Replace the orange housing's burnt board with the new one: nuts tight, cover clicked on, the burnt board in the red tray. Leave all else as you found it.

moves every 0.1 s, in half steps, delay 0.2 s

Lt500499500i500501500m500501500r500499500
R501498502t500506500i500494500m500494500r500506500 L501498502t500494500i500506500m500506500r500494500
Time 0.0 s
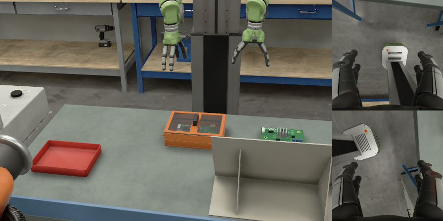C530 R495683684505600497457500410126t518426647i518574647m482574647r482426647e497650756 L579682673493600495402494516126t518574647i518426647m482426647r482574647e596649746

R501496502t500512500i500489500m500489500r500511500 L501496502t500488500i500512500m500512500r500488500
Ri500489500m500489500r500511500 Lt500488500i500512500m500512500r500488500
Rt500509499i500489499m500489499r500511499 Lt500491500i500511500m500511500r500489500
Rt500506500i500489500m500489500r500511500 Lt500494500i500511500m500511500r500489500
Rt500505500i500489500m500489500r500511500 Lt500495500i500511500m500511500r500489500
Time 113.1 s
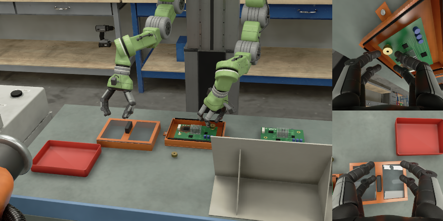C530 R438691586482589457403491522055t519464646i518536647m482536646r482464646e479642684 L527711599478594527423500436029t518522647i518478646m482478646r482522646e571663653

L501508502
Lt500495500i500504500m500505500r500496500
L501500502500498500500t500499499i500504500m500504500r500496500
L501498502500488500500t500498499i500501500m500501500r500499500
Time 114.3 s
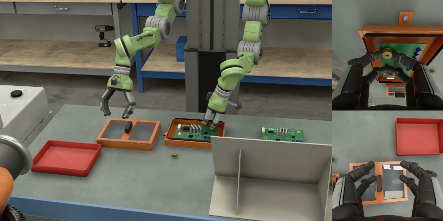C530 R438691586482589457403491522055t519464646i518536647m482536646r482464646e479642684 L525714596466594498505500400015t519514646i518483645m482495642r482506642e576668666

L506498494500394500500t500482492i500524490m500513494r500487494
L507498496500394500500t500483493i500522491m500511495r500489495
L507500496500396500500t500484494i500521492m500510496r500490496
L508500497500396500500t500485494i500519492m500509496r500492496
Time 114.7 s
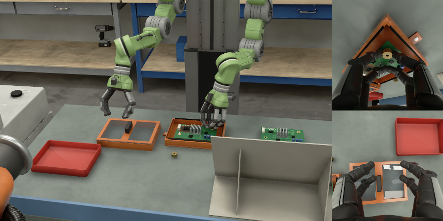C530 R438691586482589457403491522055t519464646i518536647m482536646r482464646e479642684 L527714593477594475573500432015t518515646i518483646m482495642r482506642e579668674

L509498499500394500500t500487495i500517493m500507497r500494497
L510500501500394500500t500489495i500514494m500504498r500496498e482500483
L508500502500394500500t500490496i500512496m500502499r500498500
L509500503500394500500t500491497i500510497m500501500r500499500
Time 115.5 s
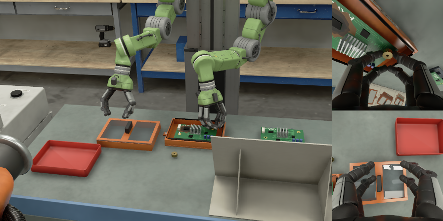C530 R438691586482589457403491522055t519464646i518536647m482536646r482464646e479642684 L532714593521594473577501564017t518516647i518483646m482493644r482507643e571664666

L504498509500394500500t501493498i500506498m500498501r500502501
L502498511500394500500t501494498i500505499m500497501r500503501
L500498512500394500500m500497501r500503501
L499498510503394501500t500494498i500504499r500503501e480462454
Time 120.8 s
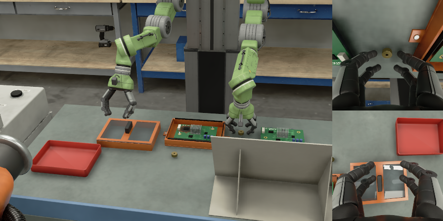C530 R441691586482588457403491523055t519464646i518536647m482536646r482464646e480643686 L558717596507594533402500521042t519527647i518469647m482477646r482523646e573641648

R601502506498500497500e511502514 L535422485486500504500t500509499i500493499m500489500r500511500e516468521
R603502505498498497500e514510522 L559440474475498506500t500511500i500491500m500488500r500512500
R603504505497498495500e512514519 L573464465468500506500e516498518
R603504505497498495500 L576482463467500507500r500504500
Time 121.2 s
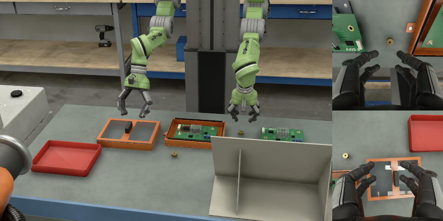C530 R459692587483588456403493523055t519464646i518536647m482536646r482464646e484644691 L562701593505596526402499521045t519531646i518469646m482470647r482530647e577637653

R603502505 L578486462466500506500
R603502505498498497500 L579488464464500507500
R601504506497498495500 L578488462464500507500
R600504505 L574490464466500506500
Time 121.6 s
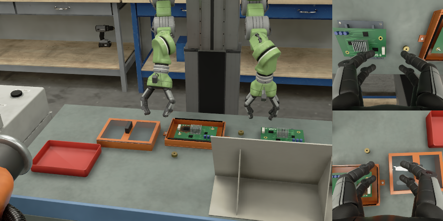C530 R484693588486587453403496522055t519464646i518536647m482536646r482464646e486645693 L580697583499600499402499521056t519536647i518464647m482464646r482536647e582640661

R600504505497498495500 L563492472472500504500
R596502505 L545494478478500502500
R577502505 L524496489487500501500
R554500503498500497500
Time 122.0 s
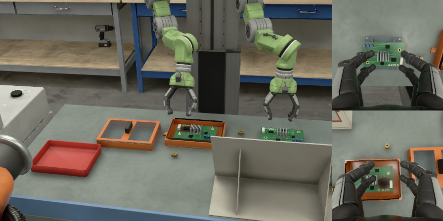C530 R503694588488587452402498521055t519464646i518536647m482536646r482464646e487645692 L593695577495598480402499521056t519536647i518464647m482464646r482536647e584644665

R525500503
R507500503
hold
hold
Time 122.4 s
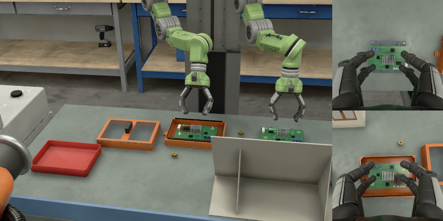C530 R513694589489586451402500522055t519464646i518536647m482536646r482464646e489645690 L595695575494597477402499521056t519536647i518464647m482464646r482536647e584645665

hold
hold
L498500501
R498498501
hold
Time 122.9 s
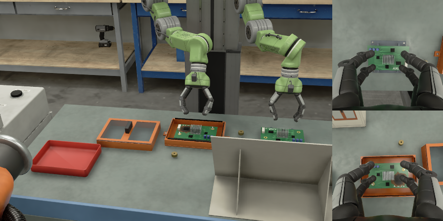C530 R513694589489586451402500521055t519464646i518536647m482536646r482464646e489645690 L594695575495597477402500521056t519536647i518464647m482464646r482536647e584645665

hold
hold
R499516503e500494500 Le500490500
R499536503
R499554503500498500500
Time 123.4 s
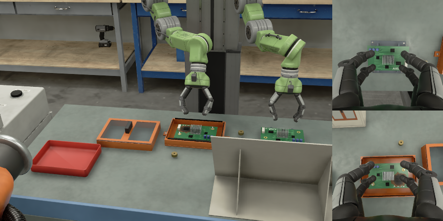C530 R512696589489587451402500521055t519464646i518536647m482536646r482464646e489645690 L594695575495597477402500521056t519536647i518464647m482464646r482536647e584644665

R498564504
R498554501
R499540503
R499530503
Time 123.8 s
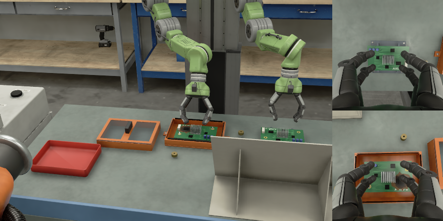C530 R512707588489587451402500521055t519464646i518536647m482536646r482464646e489647690 L594695575495597477402500521056t519536647i518464647m482464646r482536647e584643665

R499526503
R499516503
hold
hold
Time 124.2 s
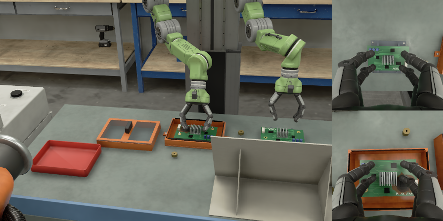C530 R512713589490587451402500521055t519464646i518536647m482536646r482464646e489649690 L594695575495597477402500521056t519536647i518464647m482464646r482536647e584643665

Rt500503500i500497500m500497500r500503500
Rt500505500i500495500m500495500r500505500
hold
Rt500505500i500495500m500495500r500505500
Rt500505500i500495500m500495500r500505500
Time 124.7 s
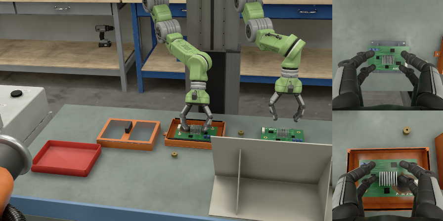C530 R512713589490586451402500521048t519468647i518532647m482532646r482468646e489649690 L594695575495597477402500521056t519536647i518464647m482464646r482536647e584643665

Rt500505500i500495500m500495500r500505500
Rt500505500i500495500m500495500r500505500
Rt500505500i500495500m500495500r500505500
Rt500505500i500495500m500501500r500505500
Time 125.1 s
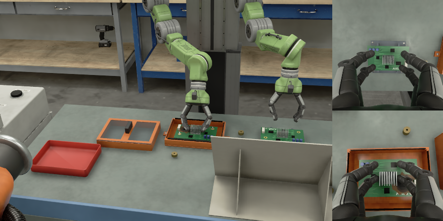C530 R512713589490586451402500521036t519474647i518527647m482528647r482473646e489649690 L594695575495597477402500521056t519536647i518464647m482464646r482536647e584643665

Rt500505500i500495500m500501500r500499500
Rt500505500i500495500r500499500
Rt500505500i500495500
Rt500505500i500495500
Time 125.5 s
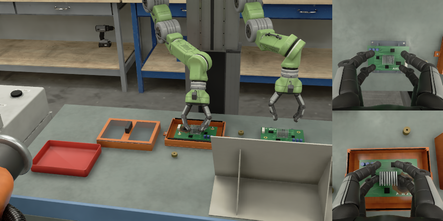C530 R512713589490586451402500521025t519480647i518521647m482529647r482473647e489649690 L594695575495597477402500521056t519536647i518464647m482464646r482536647e584643665

Rt500505500i500495500
Rt500505500i500495500
Rt500505500i500495500
Rt500505500i500495500
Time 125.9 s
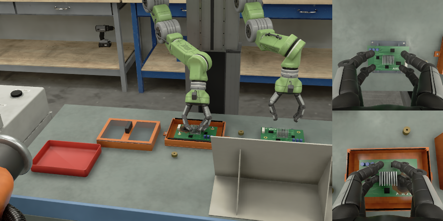C530 R512713589490587451402500521011t519487646i518515647m482529647r482473647e489649690 L594695575495597477402500521056t519536647i518464647m482464646r482536647e584643665

Rt500505500i500495500
Rt500505500i500495500
Rt500505500i500495500
Ri500495500
